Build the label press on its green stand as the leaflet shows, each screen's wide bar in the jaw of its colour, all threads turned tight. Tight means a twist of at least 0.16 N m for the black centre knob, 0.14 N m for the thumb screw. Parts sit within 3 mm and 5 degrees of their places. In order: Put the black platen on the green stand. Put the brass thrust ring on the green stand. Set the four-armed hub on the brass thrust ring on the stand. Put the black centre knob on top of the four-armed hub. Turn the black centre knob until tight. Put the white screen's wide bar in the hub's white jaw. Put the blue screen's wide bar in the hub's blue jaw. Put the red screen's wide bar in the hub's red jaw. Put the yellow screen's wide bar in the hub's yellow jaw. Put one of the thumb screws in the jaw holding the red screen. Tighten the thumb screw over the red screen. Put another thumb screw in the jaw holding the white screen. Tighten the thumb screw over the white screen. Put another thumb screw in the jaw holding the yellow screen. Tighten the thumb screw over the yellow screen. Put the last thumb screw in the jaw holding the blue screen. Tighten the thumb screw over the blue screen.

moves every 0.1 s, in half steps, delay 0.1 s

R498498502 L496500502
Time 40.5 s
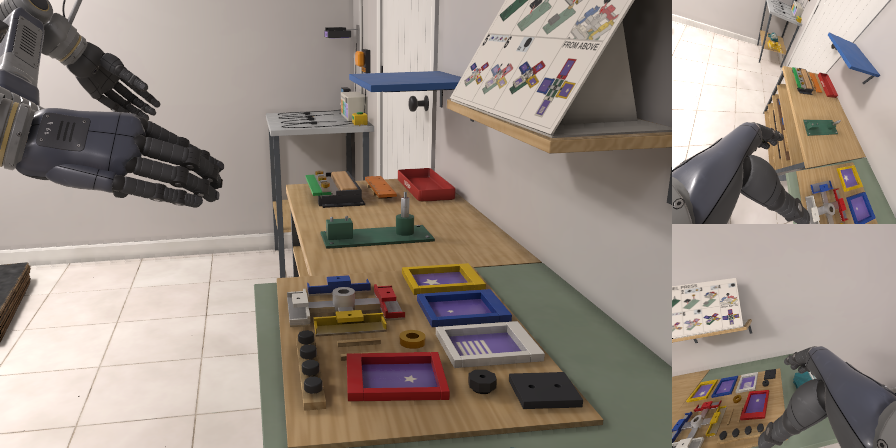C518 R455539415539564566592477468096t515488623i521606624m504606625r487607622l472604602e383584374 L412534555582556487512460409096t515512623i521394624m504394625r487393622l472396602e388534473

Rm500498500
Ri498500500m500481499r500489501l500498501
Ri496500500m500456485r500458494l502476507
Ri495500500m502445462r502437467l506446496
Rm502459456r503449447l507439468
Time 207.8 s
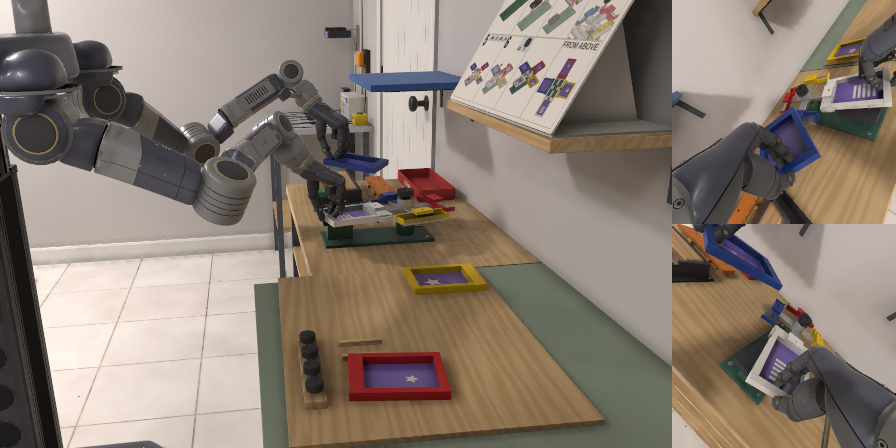C518 R494608606504600503590495542007t515533626i524555626m506556625r489543556l478541551e450571515 L496587674505600498407506537007t514466625i524444625m507443625r490457556l478458551e409577665

R529498454500468500500e499498446
R531498456500468500500e498498452
R533498458500470500500
R535498459502470500500
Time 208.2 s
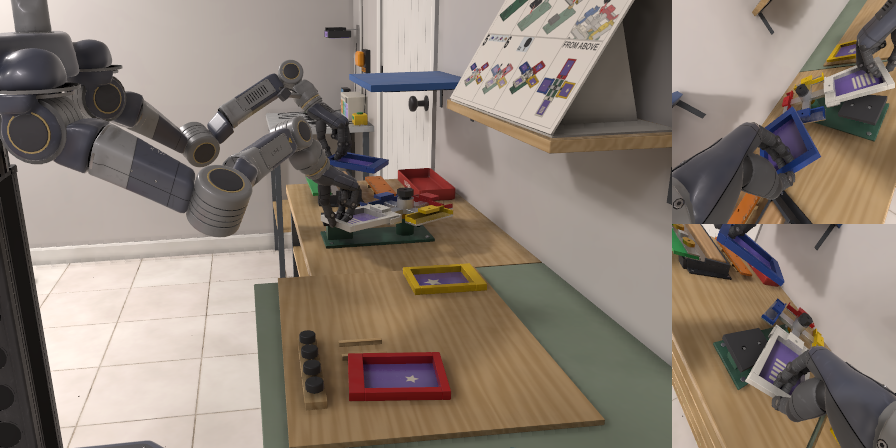C518 R500608596503600503578496562007t515533626i524555626m506555625r489543556l478541551e450570505 L496587674505600498407506537007t514466625i524444625m507443625r490457556l478458551e409577665

R534496464502472500500
R531498470502476498500
R522498479500482498500
R513498488500490500500
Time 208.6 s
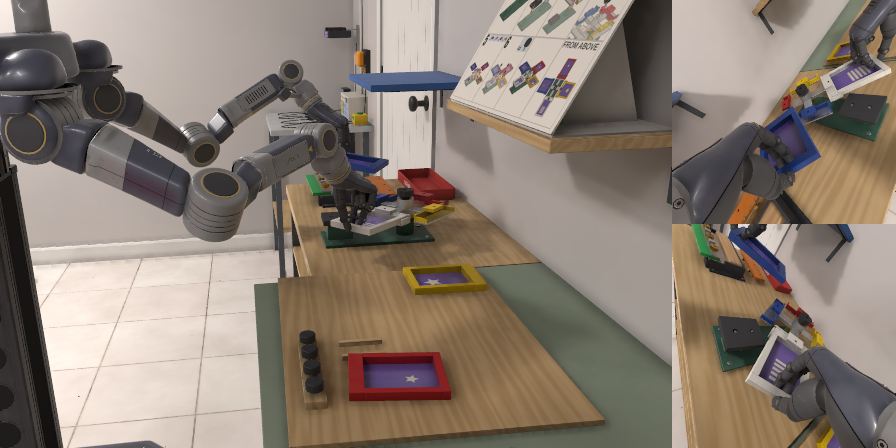C518 R507608589503600504565495576007t515533626i524554626m506555625r489543556l478541551e449570501 L496587674505600498407506537007t514466625i524444625m507443625r490457556l478458551e409577665

R505498495500496500500
R500498498
Rt503517494i498492496m499495497
hold
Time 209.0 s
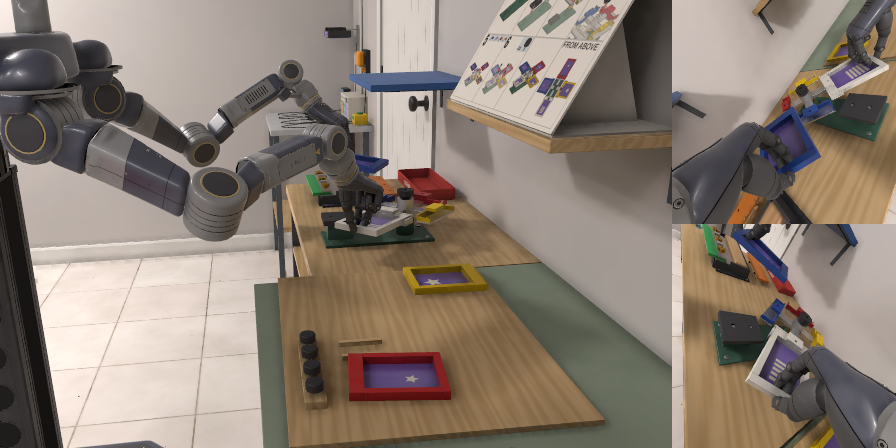C518 R509608588502600504562495578007t515533626i524554626m506555625r489543556l478541551e449570501 L496587674505600498407506537007t514466625i524444625m507443625r490457556l478458551e409577665

L498500498
L495506495500504500500
Rt502513497i499493498m500496498 L491516489500508500500
Rt501504499i500498499m500499499 L483530480500514500500
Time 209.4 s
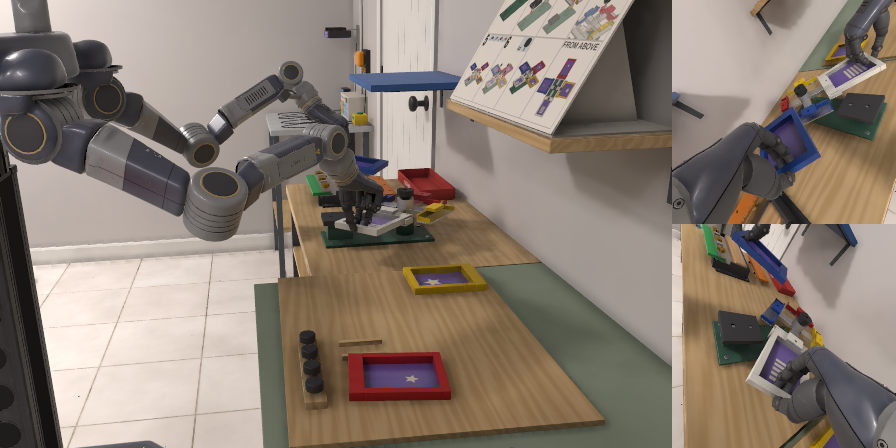C518 R509608588503600504562495578007t515533625i524555625m506556625r489543556l478541551e449570501 L496589673505600498408505540007t514466625i524444625m507443625r490457556l478458551e408578664

Rt500499500i500501500m500501500 L477542473500520500500
Rt500498500i499502500m500502500 L476548471500524500500
Rt500497500i500504500m500503500 L476548471500524500500
R498496498t500497500i500505500m500505500 L481536476500518500500
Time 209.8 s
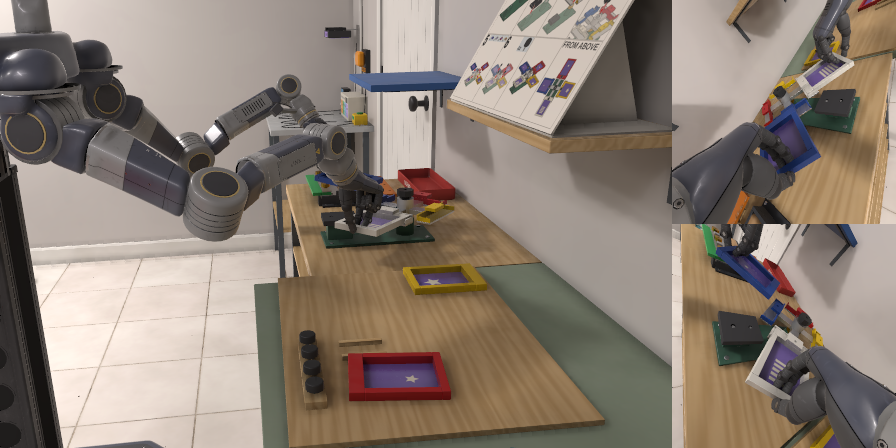C518 R509607588503600504562495578013t514529625i524557626m506558625r489543556l478541551e449570501 L491599667505600497416505554007t514466625i524444625m507443625r490457556l478458551e405584662

R498490498t501491499i500513500m500511500r500498504l500500503 L488522483500510500500
R498480498t501494499i500511500r500499503l500499503 L493508491
R496468497t501497499r500498507l501498506 L496500497498502500500
R495456495m500503501r500499504l501499504e509474495
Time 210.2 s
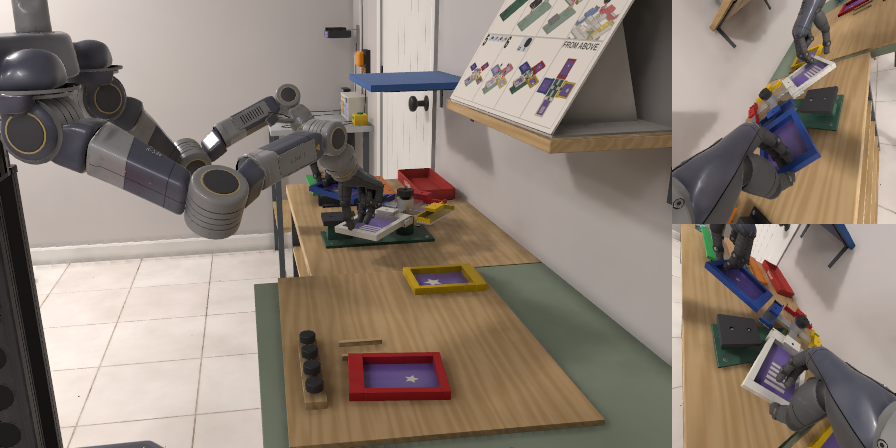C518 R509604588503600504562495578030t515523624i524569625m506568625r490542560l478540554e450568501 L489603665504600497419505558007t514466625i524444625m507443625r490457556l478458551e403586661

R497448488502502498500t500503500i500499500m500500501r500500504l500500503
R495446474503508494500r500500502l500500502
R493448459505514489500r500500502
R489458441508520487500
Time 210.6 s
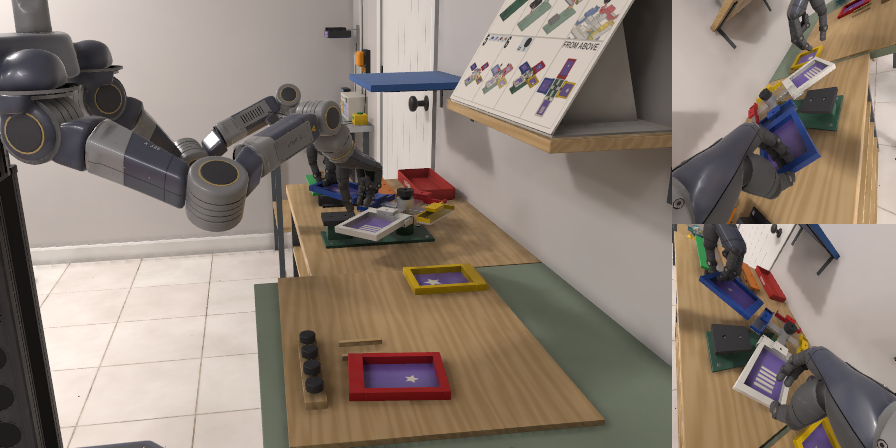C518 R508592584508600506566490574028t515526624i524568625m506568626r490541564l478540558e450565495 L489602665504600496419505558007t514466625i524444625m507443625r490457556l478458551e404586661

R487470429510524483500r500500502l501500501
R487480423510528481500
R486488421510528481500r500499501e454536435
R486494417512528480500e446540440 Lt502487496i499507498
